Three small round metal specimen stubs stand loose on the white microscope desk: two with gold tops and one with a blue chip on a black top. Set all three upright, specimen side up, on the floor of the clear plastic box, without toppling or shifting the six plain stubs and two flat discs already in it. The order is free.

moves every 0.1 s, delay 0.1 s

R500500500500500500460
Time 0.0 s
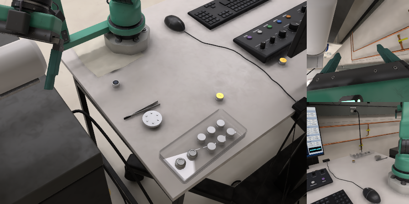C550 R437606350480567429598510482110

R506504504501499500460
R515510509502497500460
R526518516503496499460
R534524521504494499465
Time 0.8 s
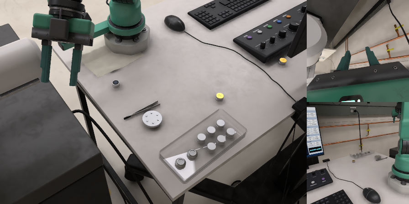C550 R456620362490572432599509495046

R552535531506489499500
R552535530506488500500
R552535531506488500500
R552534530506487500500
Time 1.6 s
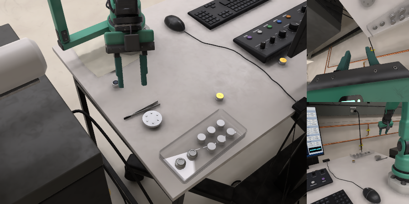C550 R492644383509581443596508526046

R553534531505484501500
R553534531505484501500
R553534532504484501500
R553534532504483501500
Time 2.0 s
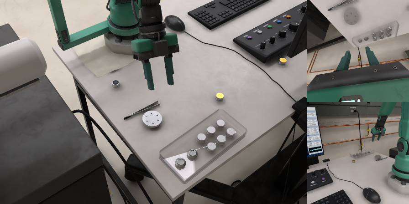C550 R510656394518585450589508545046

R553534532503483501500
R553533532502483501500
R553533533502483500500
R553533532501483500500
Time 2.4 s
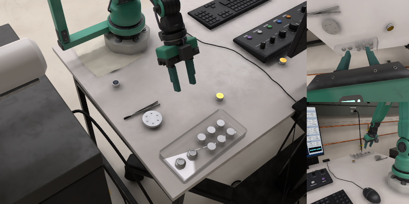C550 R528668405526586457578507562046

R550531530501484500500
R546529528500485500500
R539524524500488500500
R533520520500490499500
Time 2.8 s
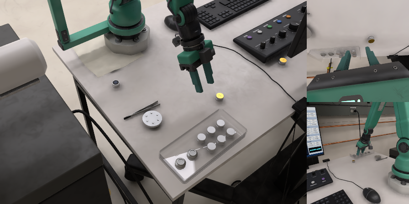C550 R545680415534587463564507576046

R526515516500492499500
R519511512
R512506507500497500500
R506503504
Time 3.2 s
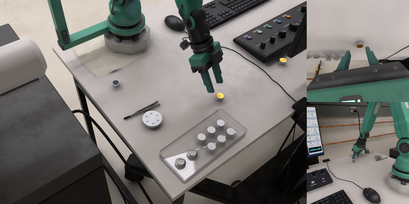C550 R550683419536587465560507580046

R503501502500499500500
R501500501
hold
hold
R502505498
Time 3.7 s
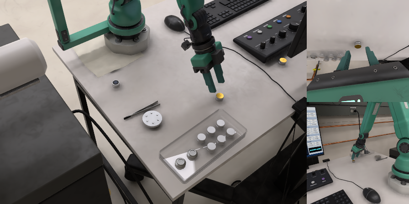C550 R551683419536587466559507580046

R505512495
R507518493
R508520493
R507517494
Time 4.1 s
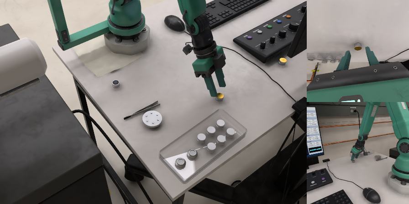C550 R553688417536587466559507580046

R506514495
R504509496
R502505498
R501502499
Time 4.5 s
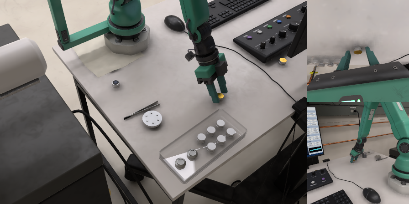C550 R555692416536587466559507580046

hold
hold
R500500500500500500470
hold
hold
